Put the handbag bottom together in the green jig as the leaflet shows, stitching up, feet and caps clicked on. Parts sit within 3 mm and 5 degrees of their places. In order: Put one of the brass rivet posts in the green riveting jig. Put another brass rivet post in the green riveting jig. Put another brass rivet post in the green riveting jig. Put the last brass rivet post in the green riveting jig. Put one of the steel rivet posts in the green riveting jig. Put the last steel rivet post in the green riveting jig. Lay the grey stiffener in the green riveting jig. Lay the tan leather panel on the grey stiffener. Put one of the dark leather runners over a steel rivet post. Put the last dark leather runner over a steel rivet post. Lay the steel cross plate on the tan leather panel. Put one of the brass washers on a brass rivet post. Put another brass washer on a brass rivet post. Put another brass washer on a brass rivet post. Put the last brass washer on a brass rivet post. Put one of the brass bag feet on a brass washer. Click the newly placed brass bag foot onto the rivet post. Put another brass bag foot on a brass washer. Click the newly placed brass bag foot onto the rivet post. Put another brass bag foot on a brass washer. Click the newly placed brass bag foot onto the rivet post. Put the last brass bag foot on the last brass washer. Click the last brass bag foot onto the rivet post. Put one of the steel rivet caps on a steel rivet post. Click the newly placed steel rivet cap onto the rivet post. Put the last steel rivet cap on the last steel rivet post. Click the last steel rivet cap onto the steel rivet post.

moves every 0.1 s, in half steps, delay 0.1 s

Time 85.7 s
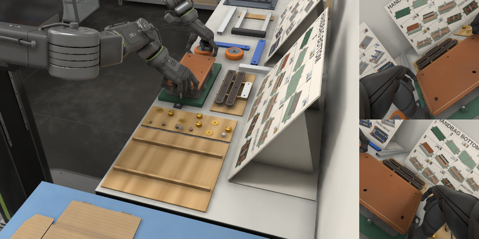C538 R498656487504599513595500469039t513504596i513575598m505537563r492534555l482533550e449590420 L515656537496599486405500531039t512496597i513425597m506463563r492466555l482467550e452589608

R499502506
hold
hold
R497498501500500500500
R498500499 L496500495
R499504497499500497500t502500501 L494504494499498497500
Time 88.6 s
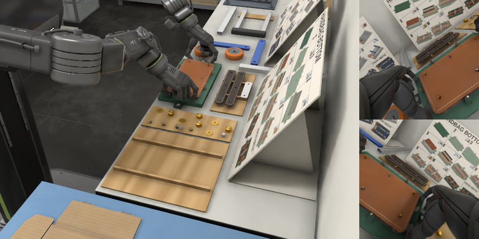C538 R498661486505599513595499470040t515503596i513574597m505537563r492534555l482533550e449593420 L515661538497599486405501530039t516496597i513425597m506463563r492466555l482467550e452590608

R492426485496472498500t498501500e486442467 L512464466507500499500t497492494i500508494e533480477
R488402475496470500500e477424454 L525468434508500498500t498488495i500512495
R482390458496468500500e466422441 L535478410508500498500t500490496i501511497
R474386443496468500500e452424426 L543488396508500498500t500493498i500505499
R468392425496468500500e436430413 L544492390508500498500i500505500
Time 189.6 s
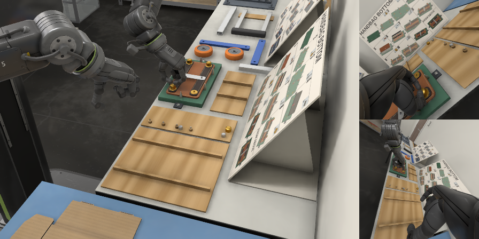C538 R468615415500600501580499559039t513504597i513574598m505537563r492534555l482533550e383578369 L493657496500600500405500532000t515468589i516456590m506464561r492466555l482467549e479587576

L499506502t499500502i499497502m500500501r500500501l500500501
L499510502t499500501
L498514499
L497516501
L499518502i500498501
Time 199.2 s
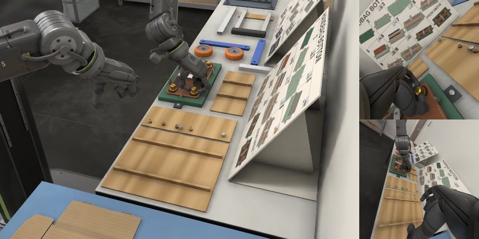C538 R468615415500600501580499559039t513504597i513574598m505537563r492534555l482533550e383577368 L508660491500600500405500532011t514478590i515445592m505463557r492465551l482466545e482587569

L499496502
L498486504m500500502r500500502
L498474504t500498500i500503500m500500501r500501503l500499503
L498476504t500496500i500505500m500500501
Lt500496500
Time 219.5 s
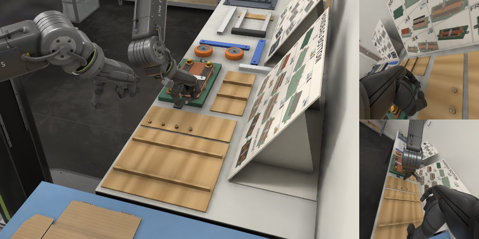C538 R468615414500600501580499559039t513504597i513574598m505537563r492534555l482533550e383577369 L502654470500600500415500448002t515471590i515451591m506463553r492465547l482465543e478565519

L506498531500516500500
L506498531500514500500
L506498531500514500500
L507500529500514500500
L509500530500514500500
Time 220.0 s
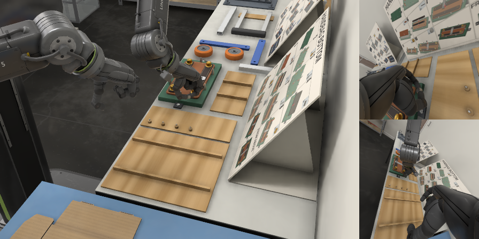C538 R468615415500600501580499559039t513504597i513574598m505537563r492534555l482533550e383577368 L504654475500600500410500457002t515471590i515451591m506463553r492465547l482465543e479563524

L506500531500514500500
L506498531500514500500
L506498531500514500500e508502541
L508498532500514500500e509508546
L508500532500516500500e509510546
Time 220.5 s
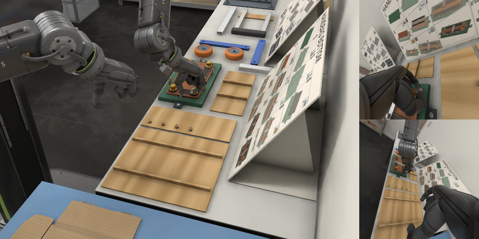C538 R468615415500600501580499559039t513504597i513574598m505537563r492534555l482533550e383577368 L506654481500600500406500466002t515471590i515451591m506463553r492465547l482465543e480562532

L509500530500516500500
L507500529500514500500
L507498529500514500500
L506498531500514500500
L506498531500514500500
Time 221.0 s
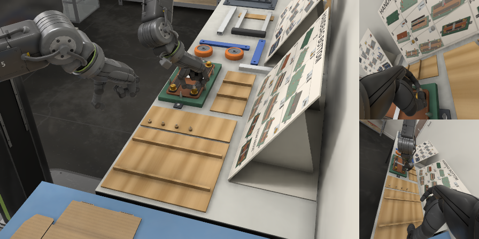C538 R468615415500600501580499559039t513504597i513574598m505537563r492534555l482533550e383577368 L508654487500600500402500478002t515471590i515451591m506463553r492465547l482465543e481562542

L506498531500514500500e503510545
L507500529500514500500e504516548
L507500529500514500500e503518549
L507500529500516500500e500516550
L507498529500516500500e498516549
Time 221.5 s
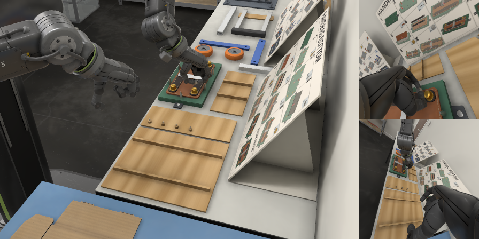C538 R468615415500600501580499559039t513504597i513574598m505537563r492534555l482533550e383577368 L509654493500600500401500489002t515471590i515451591m506463553r492465547l482465543e481565552

L507498529500516500500e497516551
L506500531500514500500e497518548
L506500531500514500500e495518547
L506502531500514500500e493518551
L507502529500514500500e492520548
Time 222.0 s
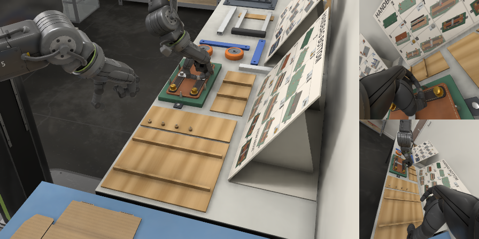C538 R468615415500600501580499559039t513504597i513574598m505537563r492534555l482533550e383577368 L511654499500600500400500500002t515471590i515451591m506463553r492465547l482465543e480568563

L507502529500514500500e491520545
L507502529500514500500e489520549
L507502529500514500500e489520546
L507504529500514500500e488518543
L507506529500514500500e487518541
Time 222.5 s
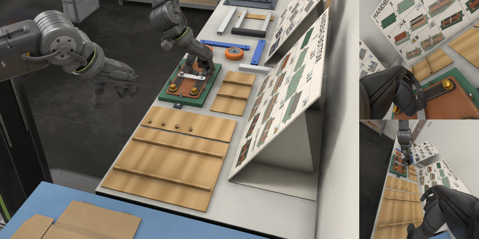C538 R468615415500600501580499559039t513504597i513574598m505537563r492534555l482533550e383577369 L513655505500600500401500510002t515471590i515451591m506463553r492465547l482465543e478572573

L505508528498516499500e486522538
L504510523500516500500i501506497r500499500e488522534
L503510515500516500500e491524529
L501510510500512500500e495520518
Le498514508
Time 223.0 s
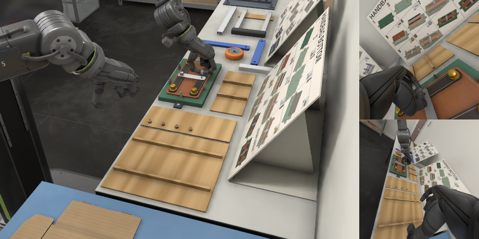C538 R468614415500600501580499559039t513504597i513574598m505537563r492534555l482533550e383577368 L514657510500600501402500522002t515472590i515451591m506463553r492464547l482465543e476577580

hold
hold
hold
L496504500505500496500
L495508497510500494500e510512485
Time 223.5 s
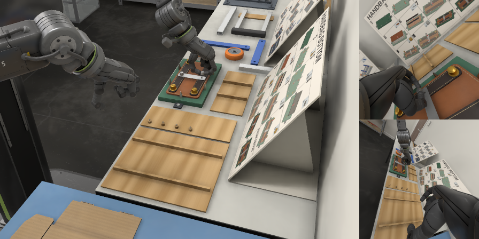C538 R468615415500600501580499559039t513504597i513574598m505537563r492534555l482533550e383577368 L515658510500600500403500524002t515472590i515451591m506463553r492464547l482465543e475577581

L495510497510500494500e509518487
L496508498e506522494
L497508501e502522501
L499506502e501520503
L499504502
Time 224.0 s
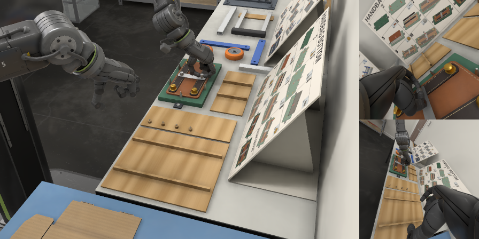C538 R468615415500600501580499559039t513504597i513574598m505537563r492534555l482533550e383578369 L514660510503600505403502524002t515472590i515451591m506463553r492464547l482465543e477581580

hold
hold
hold
L497500501t500498499i501503498
Lt500501500i500501500e500512500
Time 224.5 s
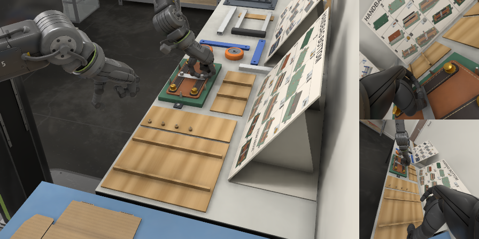C538 R468615415500600501580499559039t513504597i513574598m505537563r492534555l482533550e383577368 L514660510503600505403502524002t515472590i515451591m506463553r492464547l482465543e477582580

Li500499500
Lt500502500i499498500
Li500498500
hold
Li500498500m500500501r500501501l500500501
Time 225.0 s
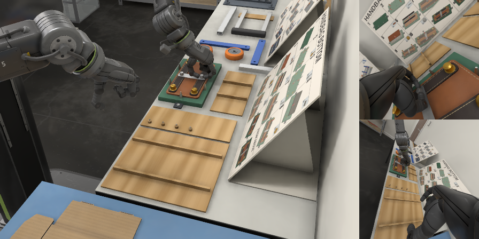C538 R468615415500600501580500559039t513504597i513574598m505537563r492534555l482533550e383578369 L514660510503600505403502524005t515474590i515449591m506463553r492464547l482465543e476583581

Lm500501505r500501504l500500502e500510500
L499494502m500500505r500501503l500501503
L498482504t500499500m500500505r500501506l501502505
L498478504m500500505l500501503
Ll500500502
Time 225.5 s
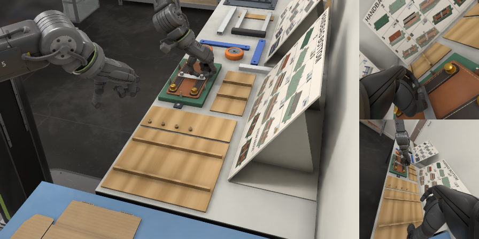C538 R468615415500600501580500559039t513504597i513574598m505537563r492534555l482533550e383578369 L514659510503600505403502524006t515474590i515448591m506463559r492466552l482467547e476584581

Lr500500502l500500501
Ll501501502
Lt500496500i500505500
hold
Lt500496500
Lt500501500i500501500
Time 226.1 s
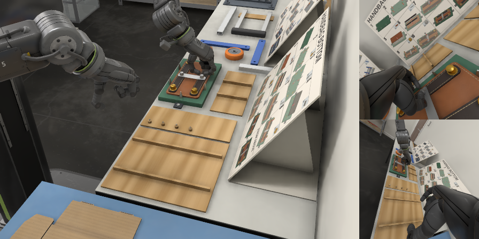C538 R468615415500600501580500559039t513504597i513574598m505537563r492534555l482533550e383578369 L514657510503600505403502524000t515470590i515452592m506464562r492466555l482467550e476583582

Lt501497498i501504498r500500499
Lt499500500i500501500r499500500
Lt500498499i500502499
Lt500494497i501506497m500500498r500500498l500499498
L499500502t500499500i500501500m500500501r500500501l500499500
L499506502t500501502i500498502r500500501l500500501
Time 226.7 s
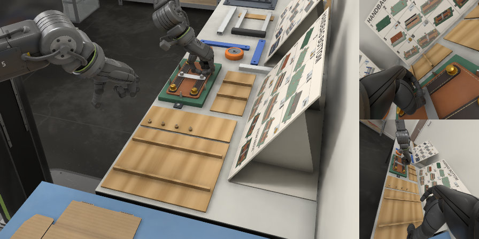C538 R468615415500600501580499559039t513504597i513574598m505537563r492534555l482533550e383578369 L514657510503600505403502524000t515466588i516456590m506464561r492466554l482467549e476583582

L499510502t500502502i499497502l500500501
L498514499
L497516501
L499518502i500498501
L499518502
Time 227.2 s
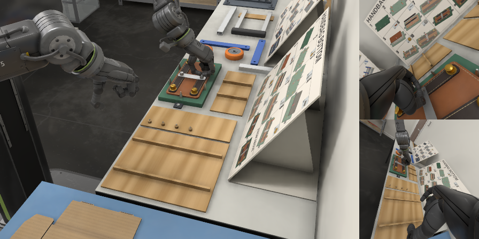C538 R468614415500600501580499559039t513504597i513574598m505537563r492534555l482533550e383578369 L514659510504600505403502524000t514467589i516454590m506464563r491466556l482467550e476584582

Lt500502502
L499516502t501498500i500502500m500500499r500500499
Lt501495499i500505499m500500497r500500497l500500498
Lt502490496i502509496l501500498
Lt502489496i502510496m500500497
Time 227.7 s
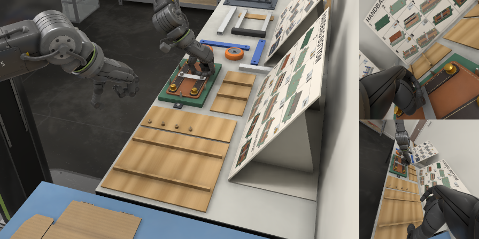C538 R468615415500600501580499559039t513504597i513574598m505537563r492534555l482533550e383578369 L514659510504600505403502524000t514466587i516456588m506464560r491466553l482467548e476585581

Lt502491497m500500497r500500498l501499498
Lt502492498i501507498r500500498
L501508503t502493498i501505498m500500497r500500498l500500498
L498496504t502494499i501505499r500500498l500500498
L500482504t502495499i500504499m500500497r500500498
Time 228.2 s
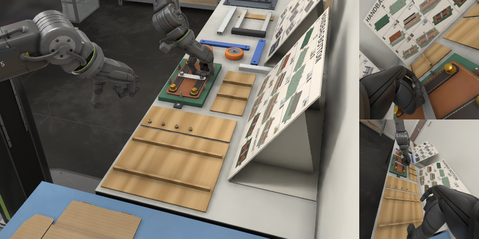C538 R468615415500600501580499559039t513504597i513574598m505537563r492534555l482533550e383578369 L514659510503600505403502524000t514465588i517457589m506463556r492466551l482466546e476584582

L500462504t501496499i499503499r500500498l500500498
L500440512i499503499
L505418528t501503501i499498500m500500502r500500501l500500501
L515406552t500511502i498488502m500502503l500500503e460464553
L525410580t500515502i498483502m499500506r500500505l500501506e444472570
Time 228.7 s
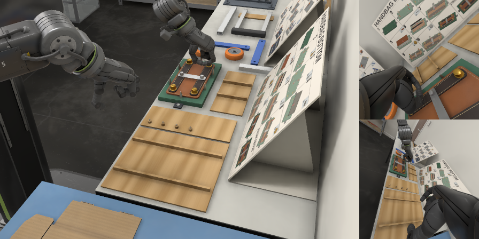C538 R468614415500600501580499559039t513504597i513574598m505537563r492534555l482533550e383578369 L516646514503600505403502524000t515468589i516454590m506464556r492466550l482466545e471580588

L531426601t499513502e436490577
L535452615t499509501m500499505l501501502e431508576
L535474615t500504500r500500502l501500501e438518564
L530490596e448516549
L522496569
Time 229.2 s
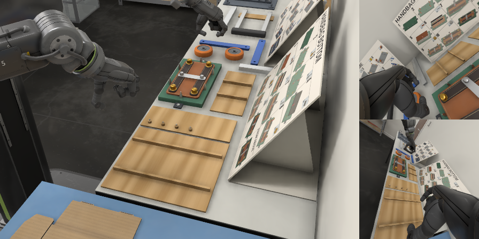C538 R468614415500600501580499559039t513504597i513574598m505537563r492534555l482533550e383577368 L522636534503600505403502524018t514482591i514439592m505464562r492467555l482467550e460579601

L511498538
hold
hold
hold
hold
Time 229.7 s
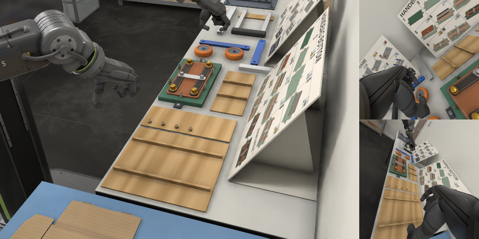C538 R468614415500600501580500559039t513504597i513574598m505537563r492534555l482533550e383577369 L524636541503600505403502524018t514482591i514439592m506464563r492467555l482467550e455581605

hold
hold
hold
hold
hold
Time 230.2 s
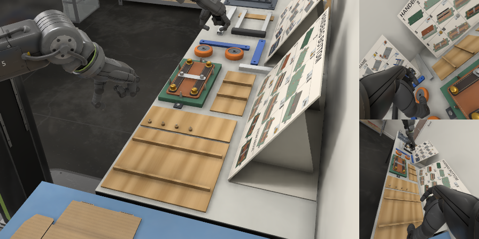C538 R468615415500600501580500559039t513504597i513574598m505537563r492534555l482533550e383577369 L524636541503600505403502524018t514482591i514439592m506464563r492467555l482467550e455581605

done
